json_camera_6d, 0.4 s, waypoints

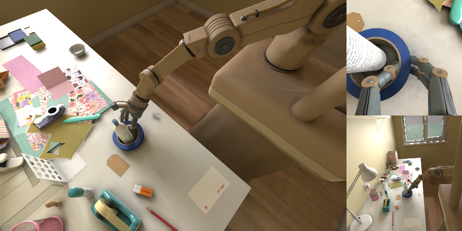R -183 33 573, -52 65 56, -50 -76 41, 10, tips 0 -12 122, 10 13 123, -10 12 123. Camera 543, 1 -48 -88
{"arm": {"position": [-0.183, 0.033, 0.573], "rotation": [-0.690, 0.071, -0.721, -0.505, -0.761, 0.408], "gripper": 0.010, "thumb": [0.000, -0.012, 0.122], "index": [0.010, 0.013, 0.123], "middle": [-0.010, 0.012, 0.123]}}

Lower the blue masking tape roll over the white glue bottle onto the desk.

{"arm": {"position": [-0.183, 0.033, 0.575], "rotation": [-0.690, 0.070, -0.721, -0.504, -0.760, 0.409], "gripper": 0.000, "thumb": [0.000, 0.002, 0.116], "index": [0.010, 0.002, 0.119], "middle": [-0.010, 0.001, 0.119]}}
